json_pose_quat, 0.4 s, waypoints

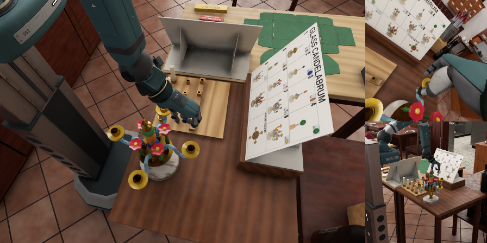R 538 -59 246, -3 1 -100, 99 -16 -3, 23, tips 15 20 125, 15 73 126, 6 43 74. Base. Camera 624 -381 799, -15 50 -86, 98 21 -5
{"arm": {"position": [0.538, -0.059, 0.246], "rotation": [0.015, -0.763, -0.647, 0.009], "gripper": 0.023, "thumb": [0.015, 0.020, 0.125], "index": [0.015, 0.073, 0.126], "middle": [0.006, 0.043, 0.074]}, "base": [0.000, 0.000, 0.000]}

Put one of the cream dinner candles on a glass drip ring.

{"arm": {"position": [0.456, 0.076, 0.210], "rotation": [0.007, -0.653, -0.757, 0.003], "gripper": 0.022, "thumb": [0.015, 0.021, 0.124], "index": [0.015, 0.073, 0.125], "middle": [0.006, 0.044, 0.074]}}
